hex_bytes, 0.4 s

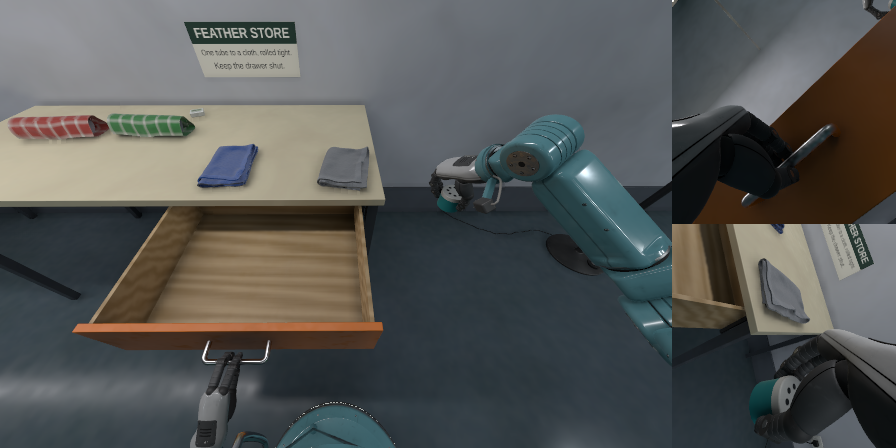R 263 356 393, 26 95 16, -53 1 85, 44, tips 15 13 125, 22 71 126, 4 74 126. L -223 580 97, -1 41 91, 0 91 -41, 1, tips 15 -42 123, 22 -58 125, 4 -59 125. Base. Head 0 49. Camera 1268, 0 75 66, 100 0 0

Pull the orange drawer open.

800800800800800800B268008008008008008008008008008008227B5800800800FFF800800800800800800800800800800800800800800
